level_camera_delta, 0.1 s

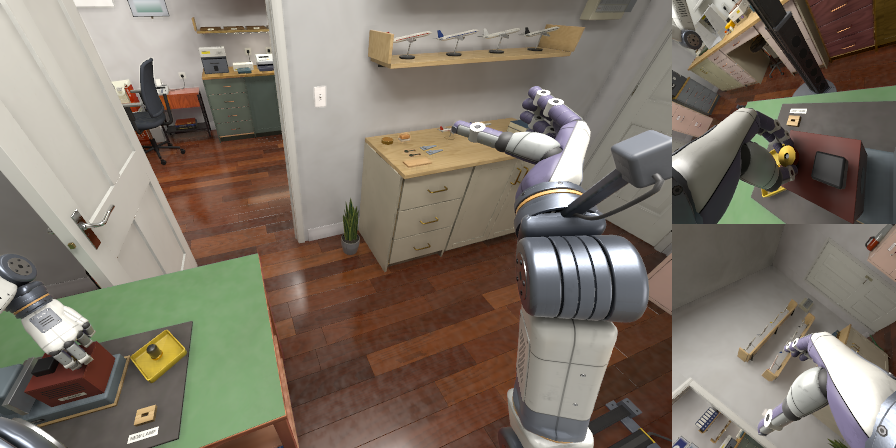R 210 114 363, -42 -17 89, 90 -20 38, 96, tips 15 -12 123, 21 106 124, 4 106 125, -13 107 122, -28 104 102. L -580 623 289, 0 100 0, -85 0 53, 21, tips 14 -27 125, 24 -63 126, 6 -63 125, -10 -43 56, -22 -42 51. Base. Camera 778, 0 63 77, 100 0 0

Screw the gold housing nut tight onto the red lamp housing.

R501500499 L500499499500500500485t503483495i499509497m500505498r500501500l500500500 B500500500
